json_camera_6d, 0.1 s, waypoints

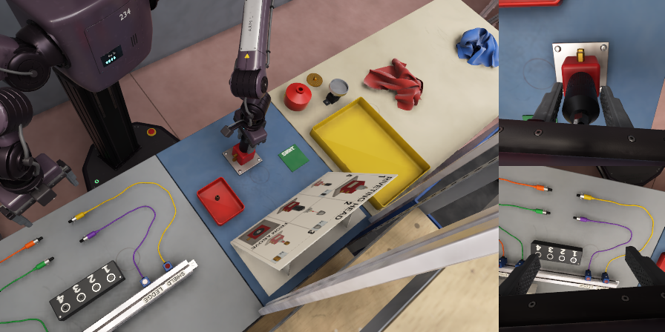R -427 74 752, -13 42 90, 60 -69 41, 110. L -11 -73 1103, -13 43 89, -51 -80 31, 48. Base. Camera 1061, 13 -43 -90
{"right": {"position": [-0.427, 0.074, 0.752], "rotation": [-0.789, -0.593, 0.161, 0.600, -0.686, 0.413], "gripper": 0.110}, "left": {"position": [-0.011, -0.073, 1.103], "rotation": [-0.850, 0.414, -0.325, -0.509, -0.805, 0.306], "gripper": 0.048}, "base": [0.000, 0.000, 0.000]}

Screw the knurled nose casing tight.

{"right": {"position": [-0.428, 0.074, 0.751], "rotation": [-0.789, -0.593, 0.162, 0.600, -0.685, 0.413], "gripper": 0.110}, "left": {"position": [-0.012, -0.073, 1.101], "rotation": [-0.499, 0.752, -0.432, -0.856, -0.505, 0.110], "gripper": 0.048}, "base": [0.000, 0.000, 0.000]}
